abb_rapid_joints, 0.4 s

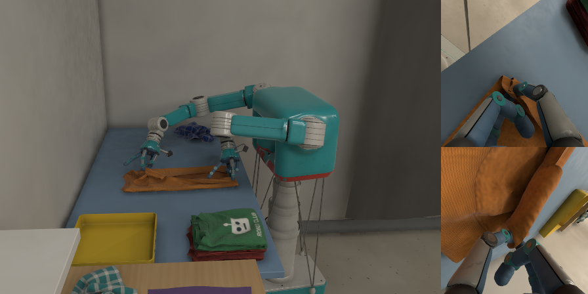R joints 73 34 -64 68 96 -43 -19, 634 -34 57, 32 66 -68, 42 54 73, 1, tips 0 -6 122, -17 0 79, 0 8 122, -98 0 106. L joints 101 2 -97 95 106 -104 20, 272 47 32, -2 68 -73, 1 73 68, 2, tips 0 6 122, -17 0 79, 0 -9 122, -98 0 106. Torso joints 354. Base. Camera 662 1477 786, -21 -90 -38, -98 21 4
T_ROB_R: MoveAbsJ [72.6,33.7,-64.5,67.5,95.7,-42.6,-19.0], vmax, fine, tool0;
T_ROB_R: g_MoveTo 0.8;
T_ROB_R: Set_thumb [0.0,-6.1,121.8];
T_ROB_R: Set_index [-17.3,0.0,78.9];
T_ROB_R: Set_middle [0.0,8.1,122.2];
T_ROB_R: Set_ring [-98.1,0.0,106.4];
T_ROB_L: MoveAbsJ [101.2,2.1,-96.8,94.5,106.4,-104.5,19.7], vmax, fine, tool0;
T_ROB_L: g_MoveTo 1.7;
T_ROB_L: Set_thumb [0.0,6.4,122.3];
T_ROB_L: Set_index [-17.1,0.0,79.3];
T_ROB_L: Set_middle [0.0,-8.6,122.3];
T_ROB_L: Set_ring [-98.1,0.0,106.3];
Set_torso [353.6];
Set_base [0.0,0.0,0.0];

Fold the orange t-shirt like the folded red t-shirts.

T_ROB_R: MoveAbsJ [70.4,33.5,-63.4,66.1,97.6,-42.3,-19.7], vmax, fine, tool0;
T_ROB_R: g_MoveTo 0.0;
T_ROB_R: Set_thumb [0.0,-0.3,118.2];
T_ROB_R: Set_index [-17.3,0.0,79.5];
T_ROB_R: Set_middle [0.0,1.1,118.7];
T_ROB_R: Set_ring [-97.8,0.0,106.4];
T_ROB_L: MoveAbsJ [99.6,0.4,-96.5,92.1,105.6,-106.9,19.0], vmax, fine, tool0;
T_ROB_L: g_MoveTo 0.0;
T_ROB_L: Set_thumb [0.0,-0.5,118.1];
T_ROB_L: Set_index [-17.3,0.0,79.5];
T_ROB_L: Set_middle [0.0,-0.5,118.3];
T_ROB_L: Set_ring [-98.3,0.0,106.1];
Set_base [0.1,0.0,0.0];
